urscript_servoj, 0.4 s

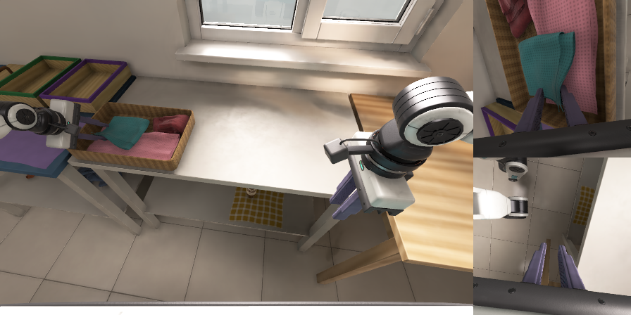R joints 95 60 -97 134 89 -86 -10, 325 -220 891, 0 0 -100, 99 -11 0, 24. L joints 62 62 -76 70 83 -37 -92, 642 465 806, 61 -10 -79, -78 11 -62, 34. Torso joints 335. Base. Head 0 52. Camera 145 0 1297, 61 0 -79, 0 -100 0
servoj([1.6529, 1.0556, -1.6996, 2.3369, 1.5605, -1.5020, -0.1823]) # right
rq_move(207) # right
servoj([1.0790, 1.0859, -1.3200, 1.2223, 1.4503, -0.6519, -1.6082]) # left
rq_move(188) # left
set_torso([0.335])
set_base([0.000, 0.000, 0.0000])
set_head([-0.0003, 0.9086])

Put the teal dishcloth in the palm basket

servoj([1.6524, 1.0553, -1.7000, 2.3356, 1.5605, -1.5017, -0.1830]) # right
servoj([1.1430, 1.1702, -1.2984, 1.3455, 1.4234, -0.7951, -1.5483]) # left
set_head([-0.0019, 0.9086])
